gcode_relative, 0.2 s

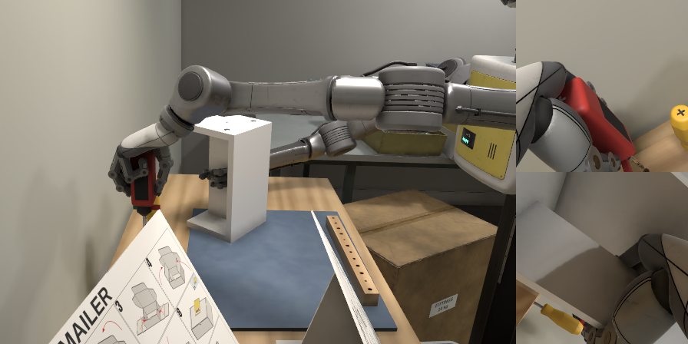R 770 -117 139, 76 65 -3, -65 76 -1, 20, tips 15 24 131, 23 66 131, 7 55 131, -11 65 131. L 907 158 230, 2 -9 -100, -100 7 -2, 35, tips 14 -25 133, 26 -76 135, 8 -76 135, -11 -46 60. Base. Camera 805 1023 590, -13 -93 -35, -99 12 6

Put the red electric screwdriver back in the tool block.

T1 G91 G1 X0.0 Y0.0 Z0.0 A0.0 B0.0 C0.0 S4.7
T2 G91 G1 X-0.5 Y0.2 Z-10.4 A0.4 B0.4 C0.0 S20.7
